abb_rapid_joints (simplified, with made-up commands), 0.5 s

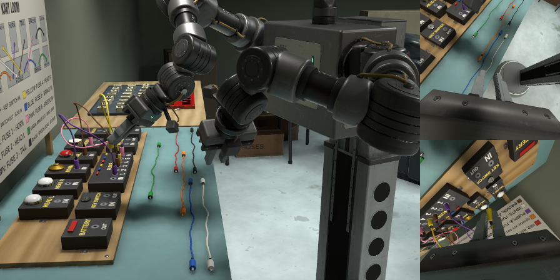R joints 118 -12 -124 92 -75 -15 59, 628 -34 183, 70 -24 -67, 57 75 34, 12. L joints 85 54 -71 118 -68 23 68, 459 189 180, -4 -64 -76, -100 6 0, 23. Torso joints 708. Base. Camera 883 1103 536, -39 -87 -30, -91 41 -1
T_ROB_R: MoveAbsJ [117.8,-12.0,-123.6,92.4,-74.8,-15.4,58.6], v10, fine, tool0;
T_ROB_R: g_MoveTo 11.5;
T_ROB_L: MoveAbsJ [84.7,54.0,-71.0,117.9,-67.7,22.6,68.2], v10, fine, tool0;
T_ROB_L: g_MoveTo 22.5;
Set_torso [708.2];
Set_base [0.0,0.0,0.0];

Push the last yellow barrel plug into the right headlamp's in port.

T_ROB_R: MoveAbsJ [109.8,-16.4,-135.6,69.4,-75.6,-6.8,36.5], v200, fine, tool0;
T_ROB_R: g_MoveTo 0.0;
T_ROB_L: MoveAbsJ [84.8,54.1,-70.9,118.0,-67.7,22.6,68.3], v10, fine, tool0;
